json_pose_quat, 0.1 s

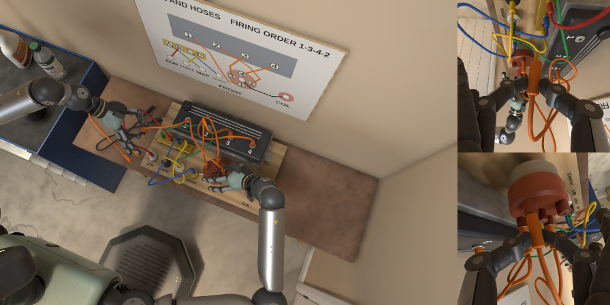R 565 -274 154, 20 67 -71, -90 41 14, 6, tips 0 -9 141, 23 77 145, 0 14 146, -23 78 145. L 565 24 277, 12 -63 -77, 99 5 11, 7, tips 0 13 143, 23 -87 142, 0 -11 146, -23 -78 145. Base. Camera 308 -400 1309, 27 11 -96, 38 -93 0
{"right": {"position": [0.565, -0.274, 0.154], "rotation": [0.281, -0.477, 0.793, 0.256], "gripper": 0.006, "thumb": [0.000, -0.009, 0.141], "index": [0.023, 0.077, 0.145], "middle": [0.000, 0.014, 0.146], "ring": [-0.023, 0.078, 0.145]}, "left": {"position": [0.565, 0.024, 0.277], "rotation": [0.281, 0.661, 0.668, -0.194], "gripper": 0.007, "thumb": [0.000, 0.013, 0.143], "index": [0.023, -0.087, 0.142], "middle": [0.000, -0.011, 0.146], "ring": [-0.023, -0.078, 0.145]}, "base": [0.000, 0.000, 0.000]}

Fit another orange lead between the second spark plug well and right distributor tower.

{"right": {"position": [0.564, -0.274, 0.150], "rotation": [0.278, -0.476, 0.794, 0.254], "gripper": 0.000, "thumb": [0.000, -0.006, 0.139], "index": [0.023, 0.078, 0.145], "middle": [0.000, 0.004, 0.143], "ring": [-0.023, 0.079, 0.145]}, "left": {"position": [0.565, 0.024, 0.278], "gripper": 0.000, "thumb": [0.000, -0.022, 0.121], "index": [0.023, -0.089, 0.140], "middle": [0.000, 0.041, 0.090]}}
